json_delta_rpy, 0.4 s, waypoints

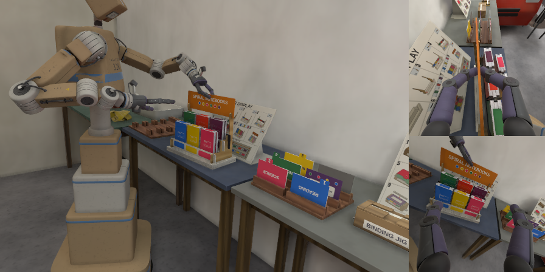R 306 -308 287, 81 55 -20, 58 -74 35, 126, tips 0 -74 146, 0 74 147. L 557 -60 293, 46 -67 -58, -82 -57 0, 0, tips 0 11 145, 0 -2 144. Base. Camera 300 -1518 506, 15 95 -28, 99 -15 5

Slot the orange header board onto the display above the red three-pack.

{"right": {"position": {"x": -0.6, "y": 0.3, "z": 0.3}, "rotation": {"roll": -0.1, "pitch": -0.1, "yaw": 0.0}}, "left": {"position": {"x": -0.6, "y": 0.9, "z": -9.5}, "thumb": {"thumb_x": 0.0, "thumb_y": -29.9, "thumb_z": -19.1}, "index": {"index_x": 0.0, "index_y": 37.2, "index_z": -30.0}}, "base": {"forward": 0.0, "left": 0.1, "turn_left": 0.0}}
